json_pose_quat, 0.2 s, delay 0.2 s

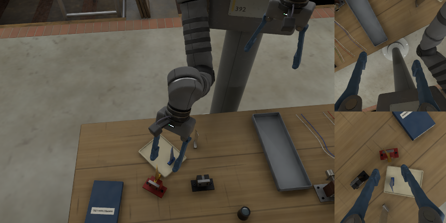R 609 -231 73, 38 -14 -92, -34 -94 0, 59. L 338 34 281, 0 0 -100, -38 -93 0, 124. Camera 954 -163 770, -60 -11 -79, -16 99 -1
{"right": {"position": [0.609, -0.231, 0.073], "rotation": [0.038, 0.964, -0.170, 0.203], "gripper": 0.059}, "left": {"position": [0.338, 0.034, 0.281], "rotation": [0.001, 0.981, -0.193, -0.001], "gripper": 0.124}}

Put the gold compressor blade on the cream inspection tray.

{"right": {"position": [0.609, -0.231, 0.066], "rotation": [0.035, 0.964, -0.169, 0.202]}}
